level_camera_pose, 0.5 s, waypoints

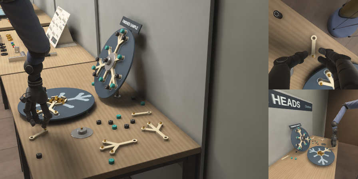R -432 756 1446, -3 100 2, -81 -4 59, 31, tips 0 -28 176, 15 26 178, -15 26 178. Base. Camera 822, -1 39 92, 100 2 0
R392689611497600502419496559031t500500500i500500500m500500500 B500500500

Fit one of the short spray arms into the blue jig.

R392692611497600502419497559031m500501500
